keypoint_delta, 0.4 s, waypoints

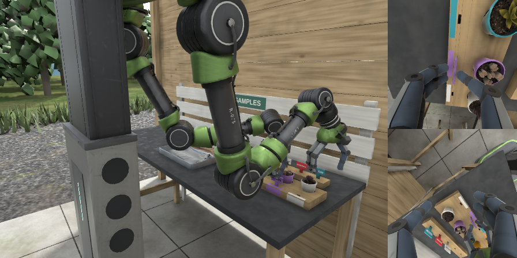R 438 333 773, 0 100 0, -99 0 -14, 79, tips 0 -49 145, 12 48 146, -12 47 147. L 333 434 939, -5 100 -3, 82 6 58, 14, tips 0 16 145, 12 -15 147, -12 -15 147. Base. Camera 1320, 0 25 97, 100 1 0

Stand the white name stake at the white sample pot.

R500500500505500500496500499t500500500i500500500m500500500 L499485499504501502497500497t500501500i500500500m500499500 B500500500
